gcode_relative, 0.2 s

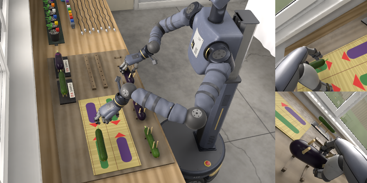R 469 -97 860, 27 -5 -96, 94 21 26, 39, tips 15 19 124, 23 73 125, 6 73 125, -10 43 56, -22 41 51. L 605 302 910, -6 -16 -99, -97 -23 10, 80, tips 15 1 125, 23 -94 126, 7 -94 125, -10 -40 66, -21 -39 60. Base. Camera 653 1295 2042, -13 -71 -69, -99 12 6

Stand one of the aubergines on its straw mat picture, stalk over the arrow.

T1 G91 G1 X3.9 Y1.0 Z6.3 A2.6 B-6.4 C2.9 S24.3
T2 G91 G1 X-6.4 Y-33.4 Z1.7 A-2.6 B7.2 C1.2 S80.1
